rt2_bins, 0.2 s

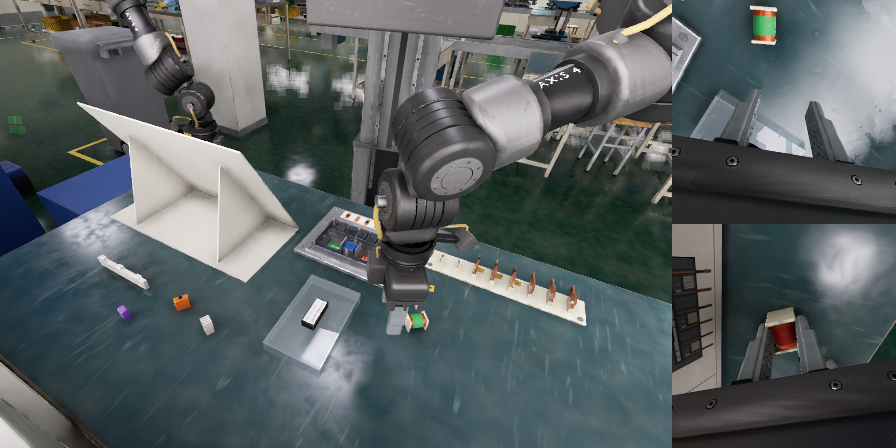R 156 -455 21, 0 0 -100, -97 -25 0, 23. L 514 99 88, 0 0 -100, 96 29 0, 47. Base. Camera 837 92 502, -75 -20 -62, -29 96 3

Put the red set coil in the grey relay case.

0 128 128 128 128 128 128 220 135 133 128 128 129 148 146 128 128 128
